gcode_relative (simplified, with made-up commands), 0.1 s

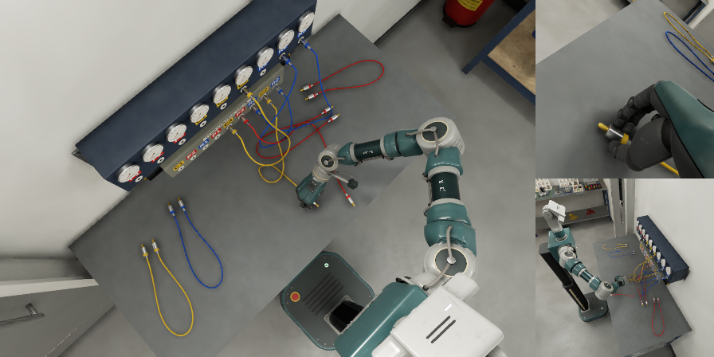R 385 -163 15, -11 3 -99, -8 100 4, 15, tips 17 26 124, 24 57 126, 7 55 125, -9 41 66, -22 39 59. Base. Camera 330 98 1322, 16 -15 -97, -69 -72 0

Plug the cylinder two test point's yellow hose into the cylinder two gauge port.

G91 G1 X0.3 Y-0.3 Z-0.2 A0.0 B0.0 C0.0 S0.0
M100 (thumb) 1.5 9.5 -4.0
M100 (index) -1.1 -4.4 -2.2
M100 (middle) -0.1 -4.3 -2.5
M100 (ring) 0.0 0.0 -1.0
M100 (little) 0.0 0.0 -1.0
